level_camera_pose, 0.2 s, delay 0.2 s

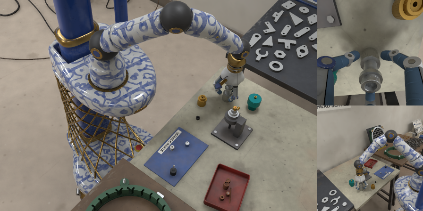R 310 1174 1009, -1 100 1, -27 -1 96, 46, tips 0 -31 146, 27 16 146, -27 16 146. Base. Camera 1213, 2 78 62, 100 -2 0
R577793502499600501473499596046t500500500i500500500m500500500 B500500500

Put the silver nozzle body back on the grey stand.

R577793502499600501474499596032t500507500i493496500m505497500
